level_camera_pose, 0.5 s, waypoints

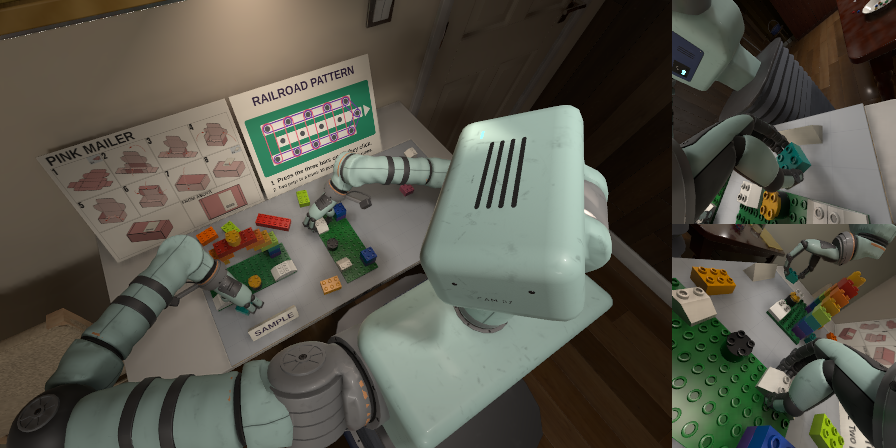R -17 768 447, 1 100 0, -88 1 -48, 26, tips 12 18 104, 18 56 105, 3 57 104. L -185 735 208, 0 100 0, -94 0 33, 26, tips 11 -18 104, 17 -57 105, 3 -57 105. Base. Camera 798, 3 86 51, 100 -4 0
R496692362501600500412501452026t500500500i500500500m500500500 L454684302500600500406500533026t500500500i500500500m500500500 B500500500

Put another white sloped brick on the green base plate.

R496692362501600500413501451034t500495500i500505500m500504500 L454681303501600500405501530011t501479494i500513496m500508497
